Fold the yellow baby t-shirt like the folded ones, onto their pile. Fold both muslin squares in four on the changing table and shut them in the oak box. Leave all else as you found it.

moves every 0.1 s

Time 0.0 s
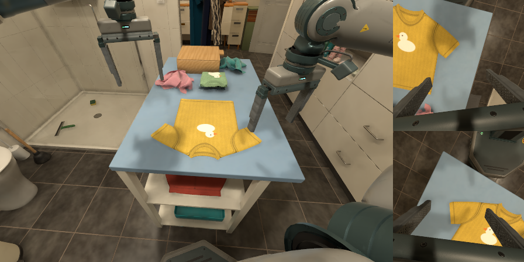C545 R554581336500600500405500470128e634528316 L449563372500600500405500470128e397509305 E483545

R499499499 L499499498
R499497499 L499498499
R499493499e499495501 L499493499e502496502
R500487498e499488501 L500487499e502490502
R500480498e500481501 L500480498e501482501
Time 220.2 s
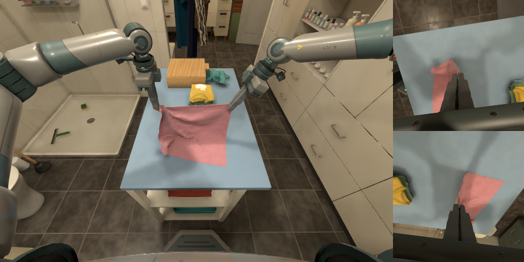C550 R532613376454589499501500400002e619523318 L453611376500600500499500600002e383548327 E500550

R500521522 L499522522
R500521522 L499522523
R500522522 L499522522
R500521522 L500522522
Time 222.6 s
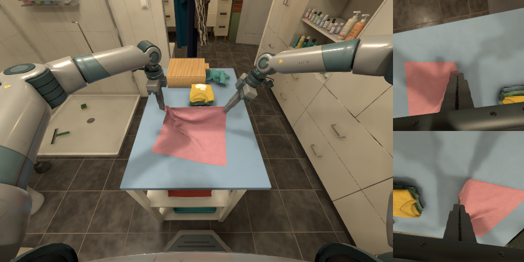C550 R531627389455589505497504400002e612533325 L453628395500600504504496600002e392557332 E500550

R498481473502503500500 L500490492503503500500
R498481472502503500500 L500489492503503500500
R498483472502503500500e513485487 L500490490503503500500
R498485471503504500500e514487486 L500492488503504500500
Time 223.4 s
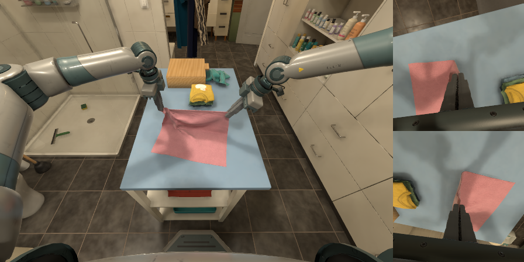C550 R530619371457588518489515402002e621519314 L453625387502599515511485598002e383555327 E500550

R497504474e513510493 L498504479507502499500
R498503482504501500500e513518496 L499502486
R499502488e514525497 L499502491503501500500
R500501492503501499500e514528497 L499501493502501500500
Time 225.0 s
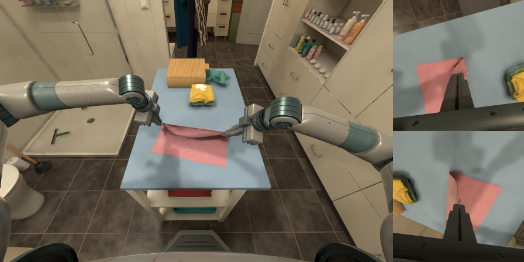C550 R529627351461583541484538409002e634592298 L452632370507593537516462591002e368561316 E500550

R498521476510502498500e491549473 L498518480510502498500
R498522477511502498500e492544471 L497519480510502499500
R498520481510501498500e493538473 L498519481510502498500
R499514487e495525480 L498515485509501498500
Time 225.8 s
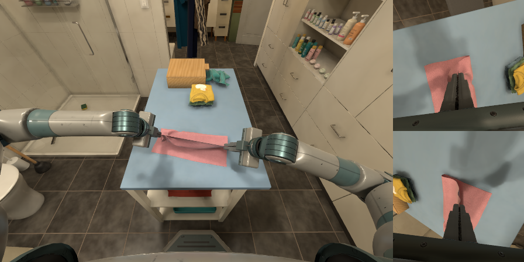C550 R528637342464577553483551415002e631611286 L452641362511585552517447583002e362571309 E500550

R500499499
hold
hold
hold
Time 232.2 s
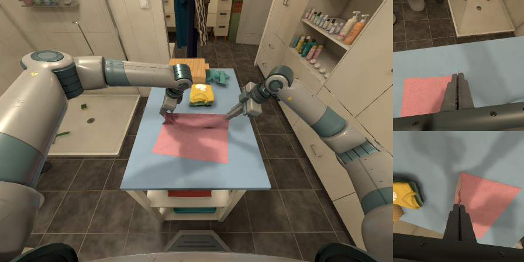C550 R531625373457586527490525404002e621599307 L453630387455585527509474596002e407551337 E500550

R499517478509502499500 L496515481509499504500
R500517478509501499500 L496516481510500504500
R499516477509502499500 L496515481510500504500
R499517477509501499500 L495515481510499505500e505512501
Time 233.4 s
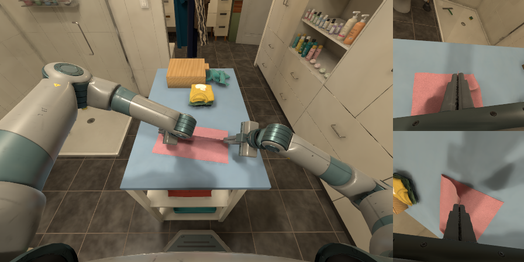C550 R530643354461575553489553416002e628617282 L452645369449570551511447584002e410559338 E500550

R498515477509500498500e491534459 L496514482508499499500
R499516478509500498500e489534457 L496514482509499499500
R499516478509500498500e488533454 L495514483509499499500
R499515479508501499500e488530454 L496514484508499500500
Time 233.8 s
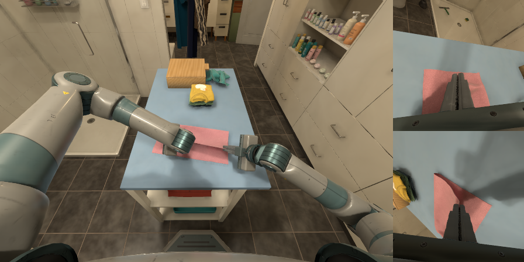C550 R529649347462571560490561422002e624628269 L451650364451565558510438578002e410565338 E500550

R500510484506501499500e491520465 L496510488506499500500
Re495510481
hold
hold
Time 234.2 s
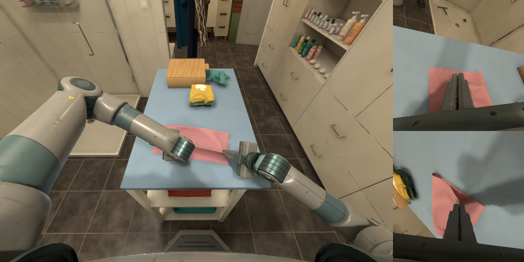C550 R529651345463568563490564424002e622633260 L451652362451563560510435576002e411569338 E500550

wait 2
L497499499
hold
R501498497
R501501494e500502493 L498502497
R501504490e498505486 L498504493
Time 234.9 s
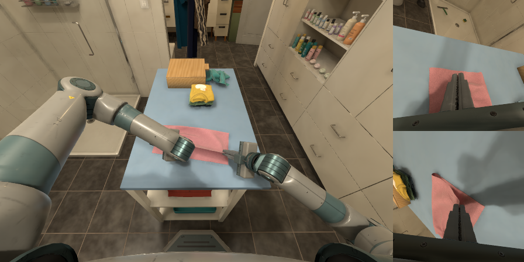C550 R529651344463568563490564424002e622634260 L451652361451563560510435576002e412569337 E500550

R502507486e499506482 L499506490
R502508485e500505481 L499506489
R502508485e498507479 L500506489
R502508486e493510475 L500506490
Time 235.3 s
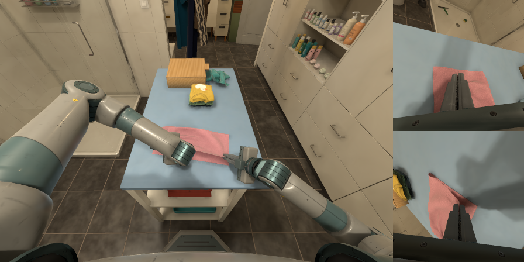C550 R529655340463568563490564424002e621636253 L452654358451563560510435576002e413572337 E500550

R502505489e493509479 L500505492
hold
R501499496 L498501498
hold
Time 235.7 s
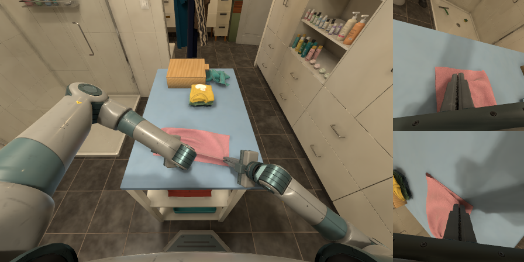C550 R530656338463568563490564424002e619638248 L452655357450563560510435576002e414574337 E500550

hold
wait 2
R500497498500500500510e498502498 L497499500500499501510
R500496498500500500512e495505497 L497498500500499501513
R500496497 L498497500
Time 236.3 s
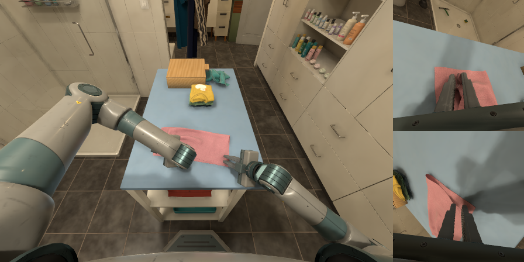C550 R530656338463568563490564424014e618639248 L452655357450563560510435576015e414574337 E500550

R500497497 L499496498500500500500
R502496494497499501500 L498496494
R504495491494499501500 L495496490500500500503
R506495489491498501500 L493496487e497497500
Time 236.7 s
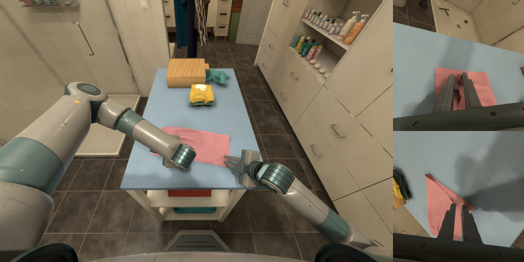C550 R530655337462569561490563423014e619638248 L451654356450562560510435576018e413573337 E500550

R506496488489498501503 L492496487e498494501
R507496487489498501500 L492496487e498494501
R507494488489498501500 L491496487499500499503
R506489494489499500500 L489491488497498494500
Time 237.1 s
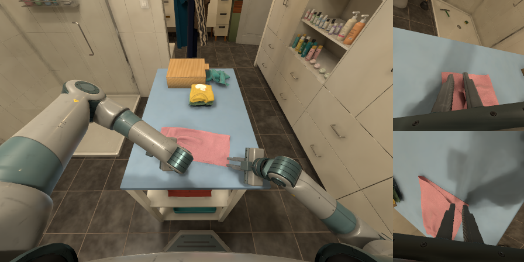C550 R533654333460576552491553416017e623634252 L449653352450562560510436576021e412572337 E500550

R505482501488499500504 L488484491495495489500
R503477506487500499500 L487478494493493484500
R503475508487500499500 L487476495492493482503
R504474508487500498500 L486475494492493482500
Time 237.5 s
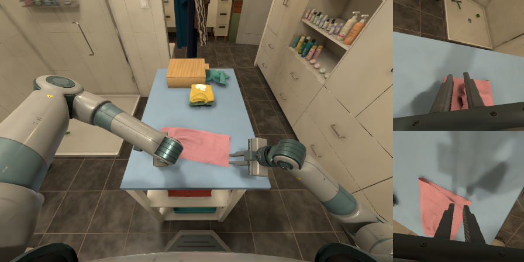C550 R535647334460583539492539408021e623631265 L445647349457574552495441580024e398565334 E500550

R504474507487500498505 L487475494492494482500
R505474507488500499500e495482544 L488475494492493482500
R505474507488500499500e495481541 L488475494492493482504
R505474507488500499500e495479540 L488475494492493482500
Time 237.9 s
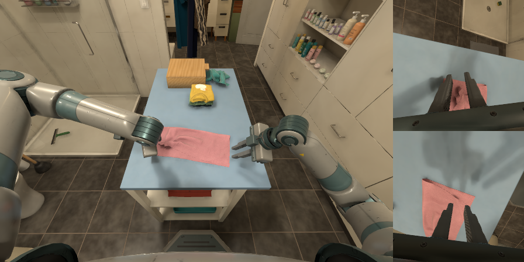C550 R537639337461588526492525404026e622625279 L441639347470586541477452584028e380557325 E500550

R504475507488500499500e497476538 L489475494493494483500
R503482504491500499500e499481527 L492482496495496488500
R501490502495500499503e501488515
hold
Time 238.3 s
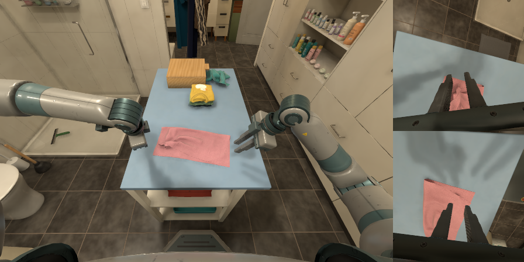C550 R538632339463591516492514401029e622619289 L438632346482592534466462586028e368552316 E500550

R501499499500500500500
R501500499
hold
hold
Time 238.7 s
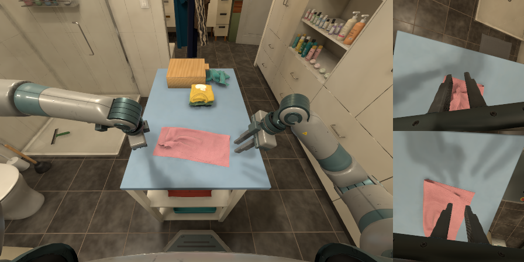C550 R538633339463591516492514401029e622618289 L438632346482592534465462586028e367552316 E500550

L500499499
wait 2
L500499499500500500540
L500499499500500500540
L500499499500500500540
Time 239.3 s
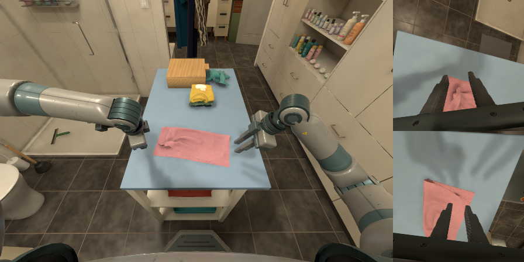C550 R538633339463591516492514401029e622618289 L438632346482592534466462586061e367552316 E500550

L500499499500500500540
L500499499500500500540
hold
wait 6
L499499499
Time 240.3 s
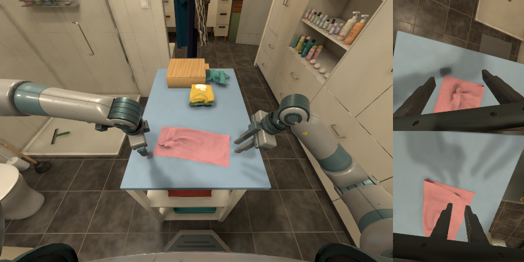C550 R538633339463591516492514401029e622618289 L438632346482593534465462586110e367552316 E500550

hold
hold
hold
R486502509499499498497e487498517 L504503501501497495485
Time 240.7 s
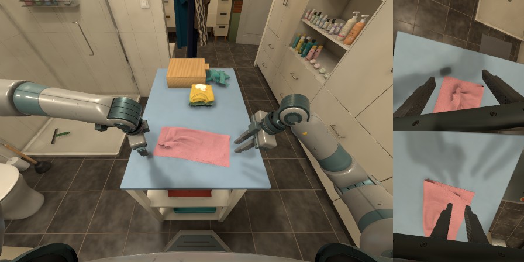C550 R538633339463591516492514401028e622618289 L438632346482593534465462586110e367552316 E500550

R473505520498499497500e478492533 L508507504501494489469
R462508529497498495500e465491545 L511511506501492484500
R460509532497499495500e460493544 L511513507501492483485
R459508531497499495500 L512512506501493483500
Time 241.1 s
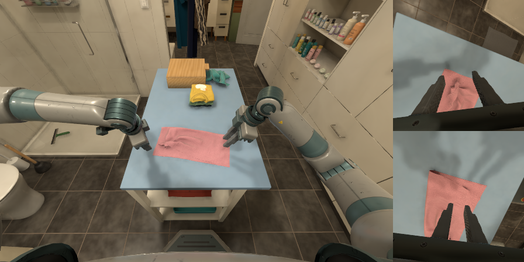C550 R526636348467594512495510401026e612616301 L441636348495594533452468582064e363556312 E500550

R460508530497499495500 L513511506501493483485
R461508529497498495497 L514509506501492482500
R461508530497498495500 L514510506501492482485e485514483
R461508530497498495500 L513510507501492482500e488513484
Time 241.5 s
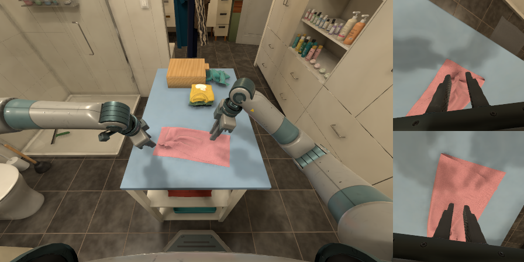C550 R512639359473596506498506400023e596614313 L446640350511593535439479577034e358561307 E500550

R461508530497499495500 L513510507501492483485
R461508530497499495500 L513510506501492483500
R461508530498499495497 L513509507502492483488
R461508531498499495500 L513509507501492483500
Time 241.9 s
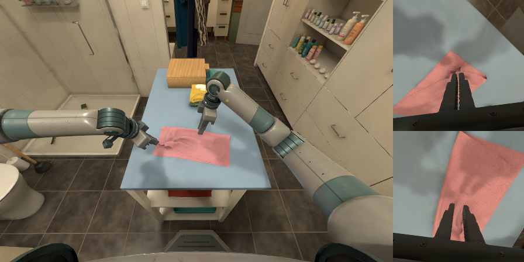C550 R499642369479598502499502400020e580610322 L450644353526589538429491570004e355566301 E500550

R462509530498499495500 L513510507501493484500
R470517524 L512514506501495488500
R479525518 L510519506
R487533513501500500500 L510522505
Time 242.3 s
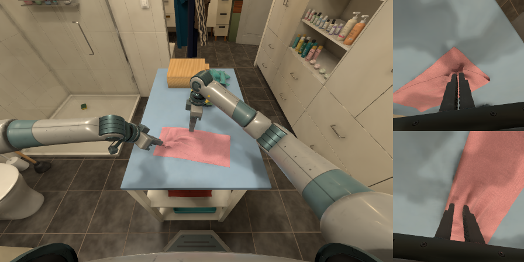C550 R490647377483599499500499400020e566606327 L453648355535585540425500566004e354572298 E500550

R490533511 L510522505
R494527507 L507517503
R496518503 L504509502
R499512500 L502504500
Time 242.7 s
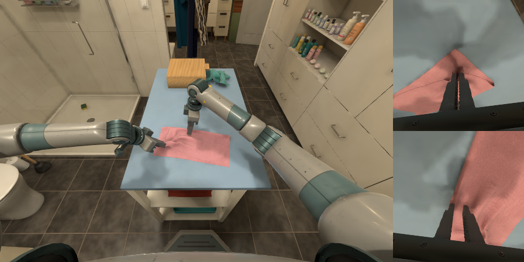C550 R486658380483599500500500400020e562608326 L456655357535585540425500566004e356576299 E500550

R501509499
L502501499
R502502499500500500500
hold
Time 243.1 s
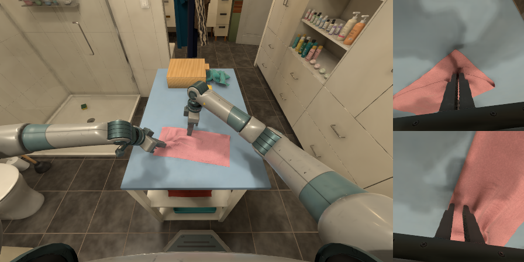C550 R486659380483599500501500400020e562609326 L456655357535585540425500566004e356577300 E500550

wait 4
L501498500
hold
hold
hold
L502500499500494500500
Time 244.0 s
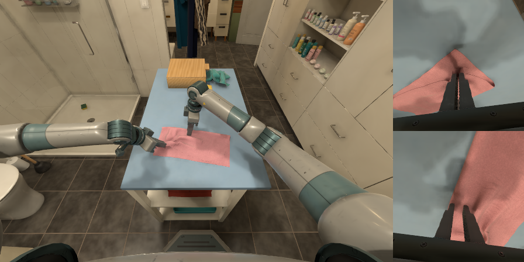C550 R486659380483599500501500400020e562609326 L456655357535585540425500566004e356577300 E500550

L502501499500487500500
R502502499 L502502499500482500500e511514507
L502501499500480500500
L502501499500480500500
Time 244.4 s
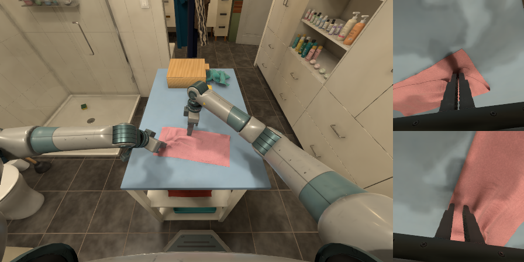C550 R486659380483599500501500400020e562609326 L456656357526585546413500549004e359581302 E500550

L501502498500481500500
L501503499501487500500
L501504500
L501504501500498501500
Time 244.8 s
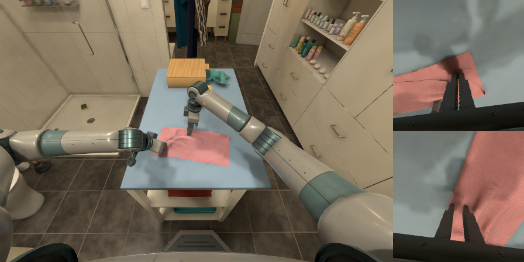C550 R486659380483599500501500400020e562609326 L456657357520584550407500536004e362586303 E500550

L501504501
hold
L500502500500500500500
hold
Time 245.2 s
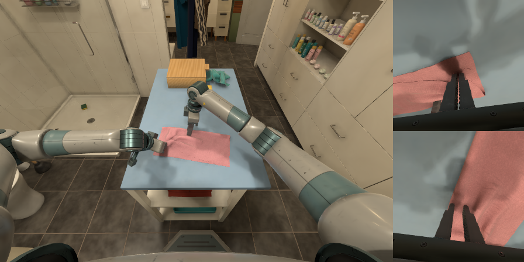C550 R486659380483599500501500400020e562609326 L456658358519585550407500536004e363586304 E500550

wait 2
L499502498
L497501496
L495501495
L494501494
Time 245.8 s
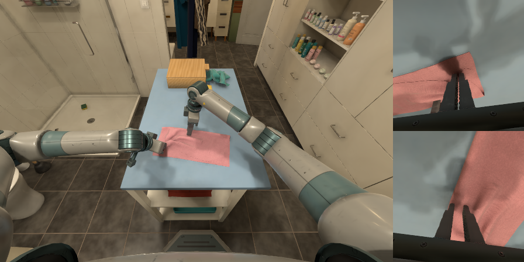C550 R486659380483598500501500400020e561609326 L456658357519585550407500536004e362586303 E500550

L494501494
L494501494
L494501494
L493501493
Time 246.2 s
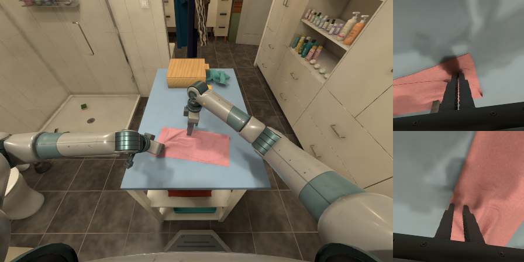C550 R486659380483598500501500400020e561609326 L453658356519584550407500536004e360586301 E500550

L493501493
L494500494
L496500496
L498500497
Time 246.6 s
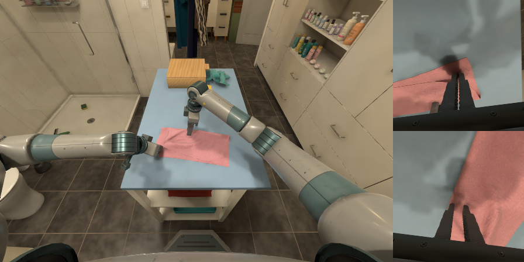C550 R486659380483599500501500400020e562609326 L452658354519584550407500536004e358585299 E500550

hold
hold
hold
L503492500
L505484501e502490508
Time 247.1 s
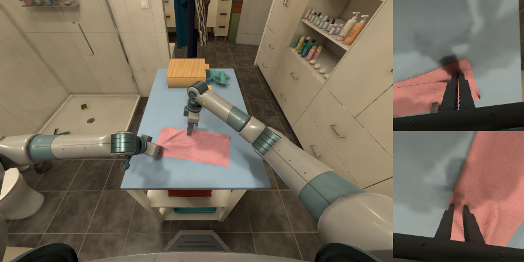C550 R486659380483599500501500400020e562609326 L451658354519585550407500536004e358585298 E500550

L507476502
L507475502
L506482501
hold
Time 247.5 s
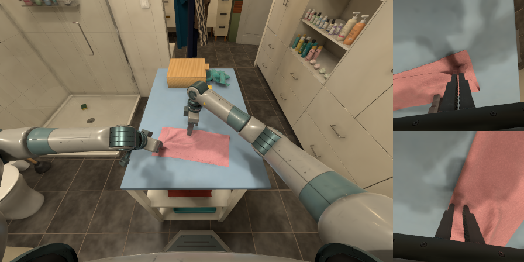C550 R486659380483599500501500400020e562609326 L453651354519585550407500536004e359581301 E500550

hold
L501499499
hold
R502500498 L501499502
R505488496 L501496517
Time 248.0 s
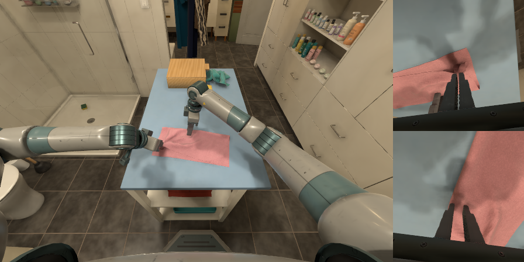C550 R486659380483599500501500400020e562609326 L453650354519585549407500536004e359581302 E500550

R509475492500500500497 L501493532
R513469487 L501496534
R516472482 L501503526
R518478478 L500509517
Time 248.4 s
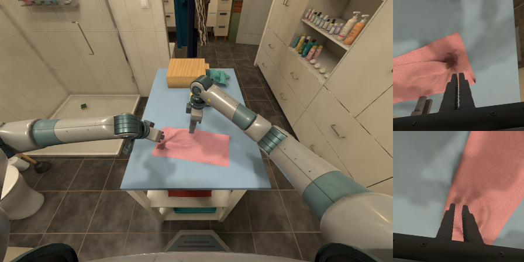C550 R490650376483599501501501400017e566608326 L453649365519585549407500536004e361579304 E500550

R520481475 L500511513
R523488468499499502500 L500509509
R526495461500499504495 L501507505
R530500456500499505500 L501505501e503500503
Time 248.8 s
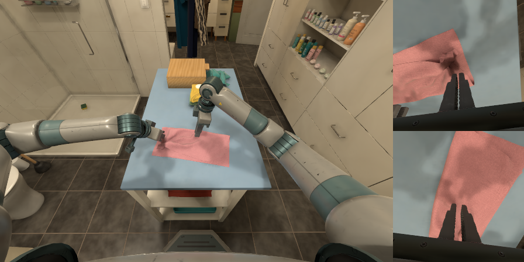C550 R498647365480598501501501400012e576611323 L453653368519585549407500536004e362581305 E500550

R530501453500499506500 L502505499
R531502453499498506500 L501505499
R530502452499498506497 L501506500
R530502453499498506500 L500505500
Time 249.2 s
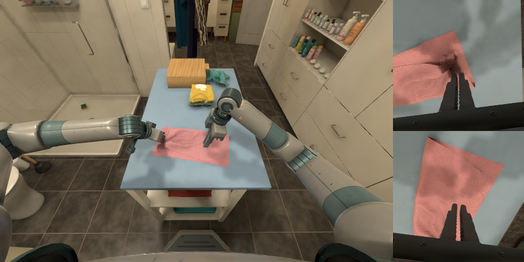C550 R508647350473596501503501400008e591618313 L453655369519585549407500536004e362581305 E500550

R528503454500498506500 L500505500
R523509464 L500505499
R516516475 L500506499
R510521485 L501506499
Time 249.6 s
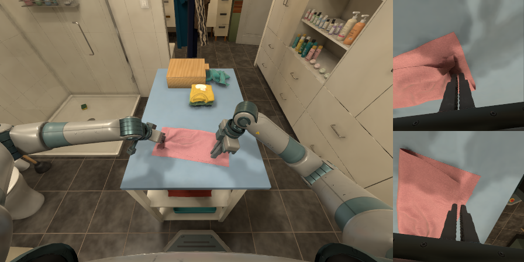C550 R515650339469595501504502400008e603622302 L453657369519585550407500536004e362582305 E500550

R508522489499500500503 L500506500
R505518492499500500503
R503513495499500500497 L500501499
R501510498500500500500
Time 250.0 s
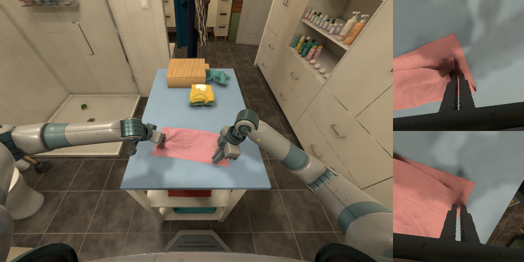C550 R517657336469595500504501400006e605625297 L453658369519585550407500536004e363583305 E500550

R501508500
R500505499
R500502499
R500500499500500500497
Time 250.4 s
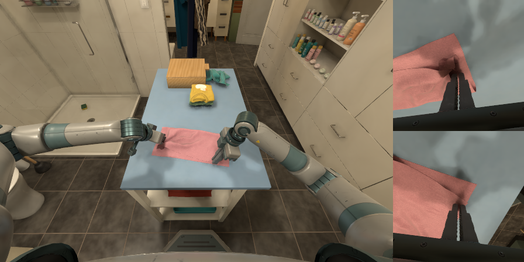C550 R517658336469595500504501400000e606626296 L453658369519585550407500536004e363583305 E500550

hold
R500500499500500500507
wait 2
R500501499 L500501499
R501501499
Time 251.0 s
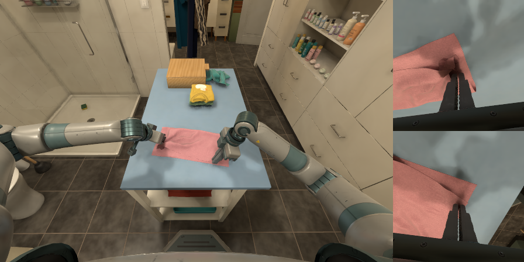C550 R517658336469595500504501400004e606626296 L453658369519585550407500536004e363583305 E500550

R504501498
R507501498
R509501497
R510501497
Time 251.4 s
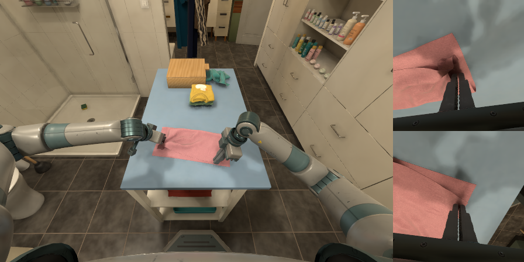C550 R519658336469595500504501400004e607626295 L453658369519585550407500536004e363583305 E500550

R511501497
R511501498
R511501498
R511501498
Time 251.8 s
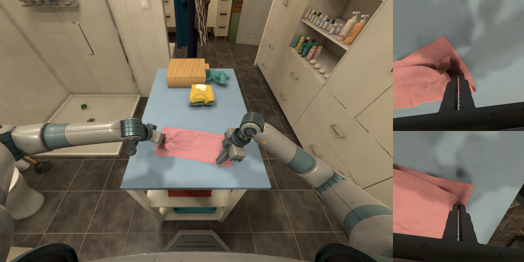C550 R522658336469595500504501400004e610625294 L453658369519585550407500536004e363583305 E500550

R512501497
R512501497
R511501497
R511501497
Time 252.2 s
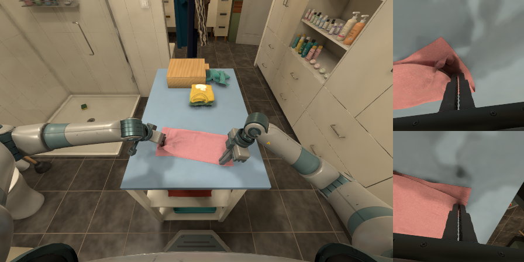C550 R525658335469595500504501400004e613624292 L453658369519585550407500536004e363583305 E500550

R511501497
R512501497
R511501497
R510501498
